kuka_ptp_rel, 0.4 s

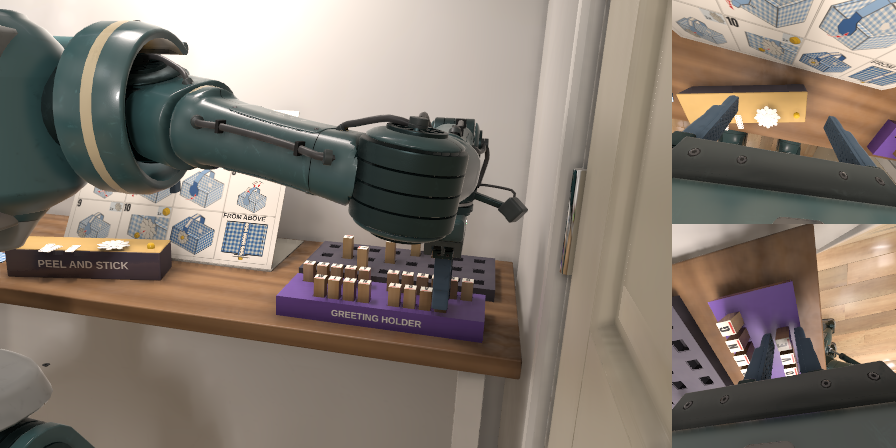R joints 106 115 -107 113 83 -90 90, 243 -541 51, 0 0 -100, -100 1 0, 27. L joints 100 12 -89 105 -80 90 -87, 356 -26 148, -1 0 -100, 0 -100 0, 110. Torso joints 343. Base. Camera -530 -570 353, 94 22 -26, 23 -97 3

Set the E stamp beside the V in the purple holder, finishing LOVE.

R: PTP_REL {A1 0.00, A2 0.00, A3 2.52, A4 0.29, A5 1.00, A6 -2.32, A7 0.01}
R: GRIP(28.0)
